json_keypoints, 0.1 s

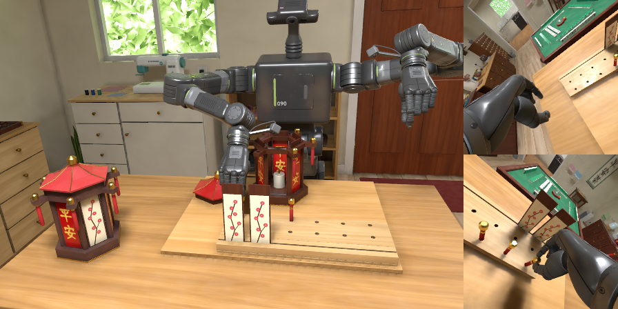R 620 -110 108, 6 0 -100, 100 1 6, 6, tips 15 30 124, 16 58 126, 7 43 74, -10 40 66, -22 39 60. L 506 317 290, 6 -1 -100, -100 0 -6, 18, tips 15 -23 124, 15 -70 126, 6 -43 74, -10 -40 66, -22 -39 60. Base. Camera 1505 74 589, -91 -21 -37, -20 98 -6
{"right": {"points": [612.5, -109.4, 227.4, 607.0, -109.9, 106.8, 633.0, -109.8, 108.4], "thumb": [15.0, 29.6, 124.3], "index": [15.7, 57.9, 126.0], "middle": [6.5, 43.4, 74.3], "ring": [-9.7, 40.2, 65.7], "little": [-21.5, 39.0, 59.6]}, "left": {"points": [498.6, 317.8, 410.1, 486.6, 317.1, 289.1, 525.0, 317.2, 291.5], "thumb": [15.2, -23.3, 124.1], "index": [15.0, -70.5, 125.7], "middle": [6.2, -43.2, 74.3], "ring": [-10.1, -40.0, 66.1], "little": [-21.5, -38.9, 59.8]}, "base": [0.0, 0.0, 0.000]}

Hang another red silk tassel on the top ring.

{"right": {"points": [612.3, -109.3, 232.2, 609.8, -109.9, 111.8, 629.7, -109.8, 113.1], "thumb": [16.0, 40.3, 121.3], "index": [17.7, 48.8, 122.1], "middle": [6.5, 43.4, 71.3], "ring": [-9.7, 40.2, 62.7], "little": [-20.6, 39.0, 56.6]}, "left": {"points": [498.6, 317.9, 410.0, 486.8, 317.1, 289.0, 525.1, 317.2, 291.4], "thumb": [15.2, -23.6, 124.1], "index": [14.8, -70.0, 125.6], "middle": [6.3, -43.5, 74.0], "little": [-21.3, -39.4, 59.3]}, "base": [-0.1, 0.1, 0.000]}
